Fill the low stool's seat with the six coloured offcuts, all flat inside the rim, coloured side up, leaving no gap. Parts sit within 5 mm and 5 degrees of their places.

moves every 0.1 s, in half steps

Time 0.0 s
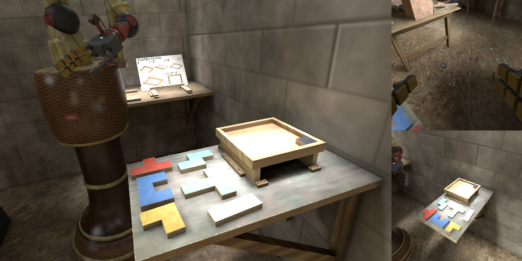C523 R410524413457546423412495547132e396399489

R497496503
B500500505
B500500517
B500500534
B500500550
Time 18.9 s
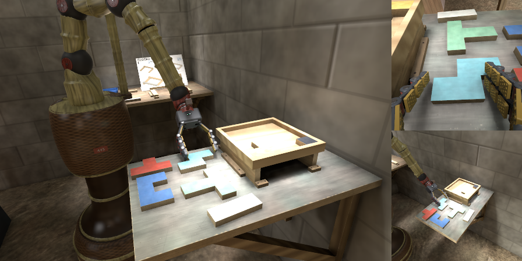C523 R498599418525555421405500470098e431469488

R496512502
R496502502
hold
hold
R497496500500500500480
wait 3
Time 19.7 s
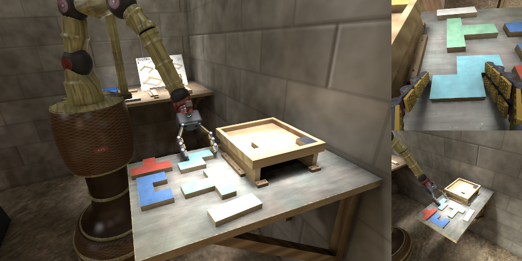C523 R498601418525555421405499470098e432470488

hold
hold
hold
hold
hold
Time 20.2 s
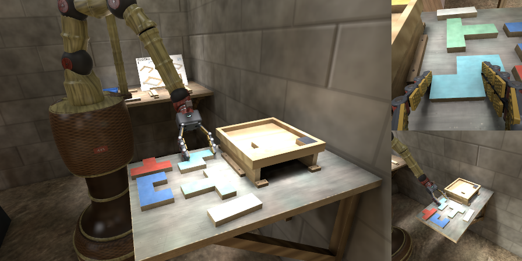C523 R498601418525555421405499470088e432470488

hold
R497492500
R500464500
R503428500e472460507
R514390499e461442514
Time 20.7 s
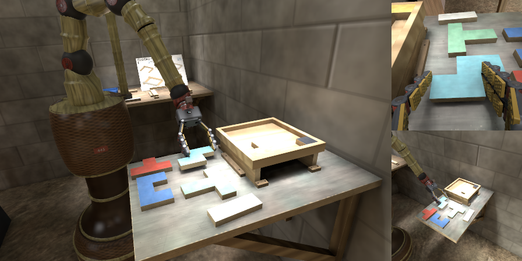C523 R499594418525555421405500469088e429466489

R528374498
R560386492
R588418487
R618454484
R631480484
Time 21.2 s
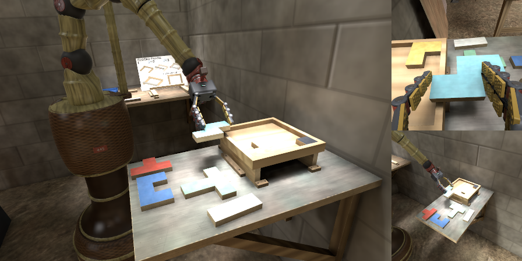C523 R517571416524556421405499470088e430457490

R634496484
R632498483
R631498484
R631500484
R628504485
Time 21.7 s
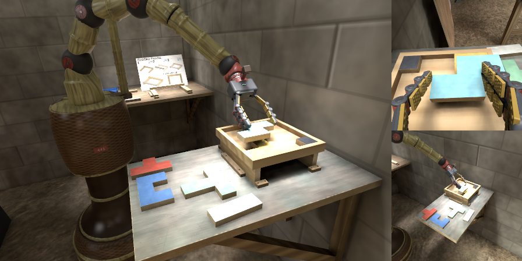C523 R552573412523556421404499471088e451473487

R622508485
R598510488
R569512491
R534504495
hold
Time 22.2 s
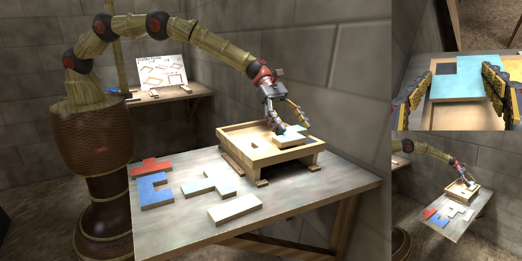C523 R575577409524556421405499470088e464492485

hold
R494494500
hold
R494500500
R492500501
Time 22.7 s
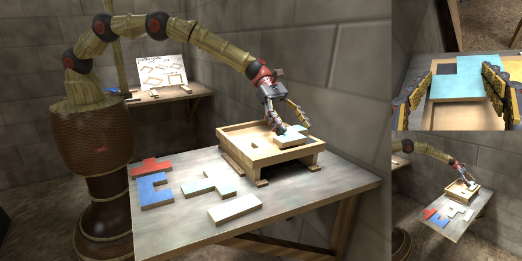C523 R575577409525556421405500470088e464492485

R492500501
R494500500
R497504500
R497508500
hold
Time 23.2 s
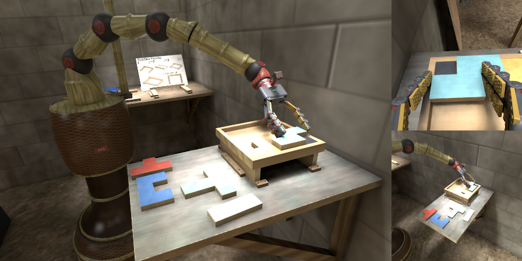C523 R574579409525556421405499470088e464493485

R496498502
hold
hold
R496496502
hold
Re498530499
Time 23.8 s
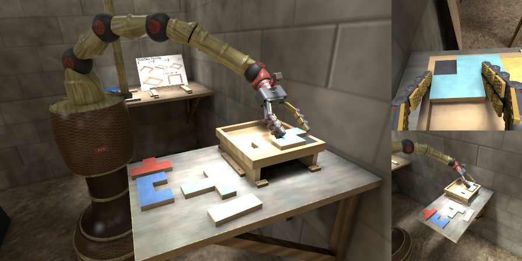C523 R574579409525556421405500470088e464493485

R493494502
hold
hold
hold
hold
R497500500
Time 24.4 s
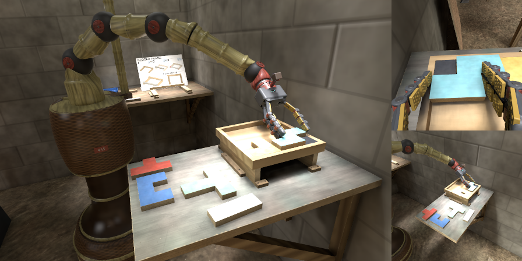C523 R574579409525556421405500469088e463493485

R498504499
R498506499
R498502499
R499498502
hold
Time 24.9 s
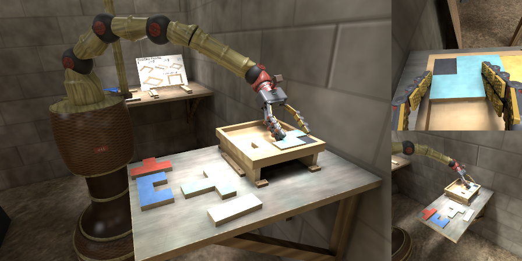C523 R574581408525556421405499470088e464495485

hold
hold
R497496500500500500510
hold
Re501524498
hold
